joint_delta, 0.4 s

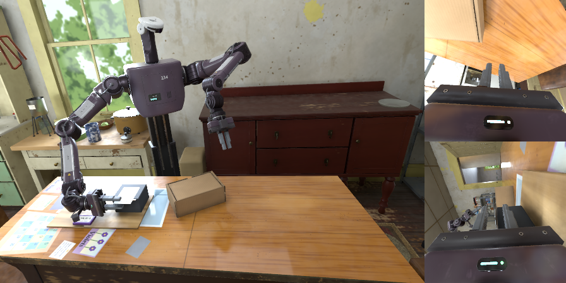R joints 28 59 -69 59 25 68 -21, 535 -338 83, 49 87 0, 0 0 -100, 30. L joints 119 40 -124 111 -56 -13 -23, 572 149 234, 52 0 -85, 1 100 0, 14. Torso joints 865. Base. Camera 1502 -285 743, -84 33 -42, 40 92 -7

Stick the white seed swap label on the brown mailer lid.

R499501500501500500500470 L500500500501500500500500 B500500500
